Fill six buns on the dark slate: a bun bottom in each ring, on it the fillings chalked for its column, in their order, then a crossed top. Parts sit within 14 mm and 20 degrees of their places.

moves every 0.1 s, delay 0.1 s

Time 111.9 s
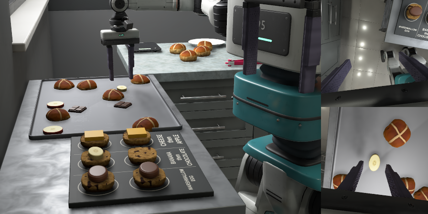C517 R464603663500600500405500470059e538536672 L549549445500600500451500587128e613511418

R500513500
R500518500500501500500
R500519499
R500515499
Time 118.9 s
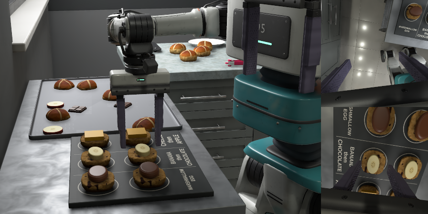C517 R488602506500600500402500482069e474546579 L549549445500600500451500587128e613513419

R462491530500502500500
R458496533
R457499535501501500500
R457501535501501500500
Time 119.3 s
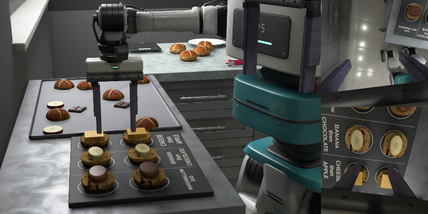C517 R469598521500600500401500485069e472544595 L549549445500600500451500587128e613512418

R457501534500502500500
R457501534500502500500
R457501534e502496521
R457502534500501501500
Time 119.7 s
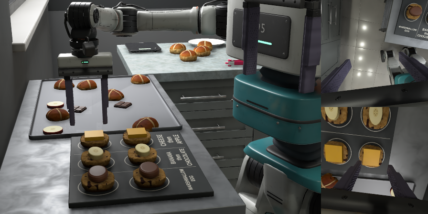C517 R452599534501600500401501487069e472544605 L549549445500600500451500587128e613512418

R456502534500502501500
R458504534
R462505530
R467507525500501501500
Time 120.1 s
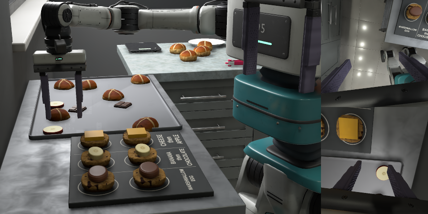C517 R434600549501600500401501489069e474544612 L549549445500600500451500587128e613513418

R478507517
R489507509501501501500
R495504503
hold
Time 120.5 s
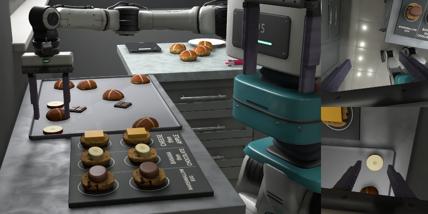C517 R426603556500600500400500490069e474545612 L549549445500600500451500587128e613512418

R500500500
hold
R500501500
R501506499
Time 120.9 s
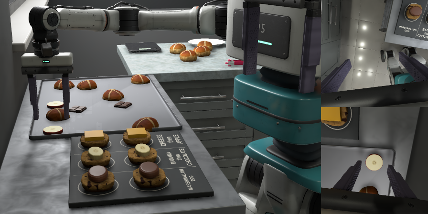C517 R425603556500600500401500490069e474545612 L549549445500600500451500587128e613512419

R501513499
R500518500
R500520500e501505502
R500516500
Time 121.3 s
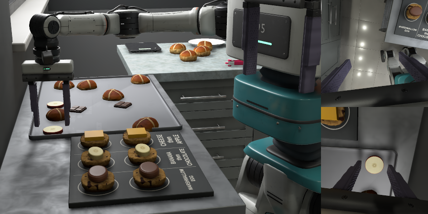C517 R426610555500600500400500490069e474547613 L549549445500600500451500587128e613513419

R500509500
hold
R500501500
hold
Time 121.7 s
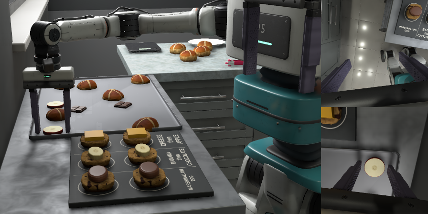C517 R426613555500600500400500490069e474548613 L549549445500600500451500587128e613513419

hold
R500500500500500500480
hold
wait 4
R500495500
